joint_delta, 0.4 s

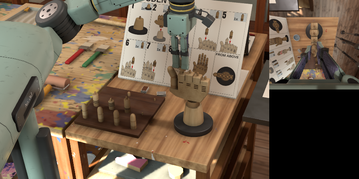R joints 12 113 73 80 69 110 11, 520 -437 212, 0 0 -100, -94 35 0, 16. Torso joints 617. Base. Camera -573 -428 799, 84 10 -53, 8 -100 -6

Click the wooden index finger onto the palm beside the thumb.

R495488507517506487494484 B500500500
